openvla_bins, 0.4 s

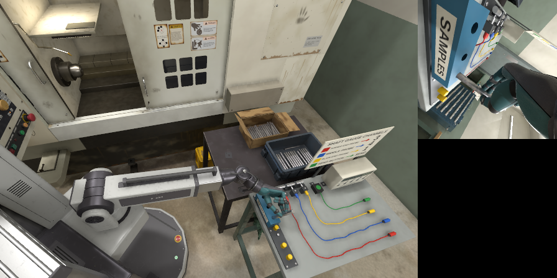R 307 310 823, 35 83 -43, 91 -18 38, 8, tips 15 35 122, 23 59 122, 6 59 123, -8 28 64, -17 31 57. Base. Camera 1020, 3 -65 -76

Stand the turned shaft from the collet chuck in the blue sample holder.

124 126 130 119 136 121 0 128 128 128 128 128 128 128 128 128 128 128 128 128 128 128 128 128 128
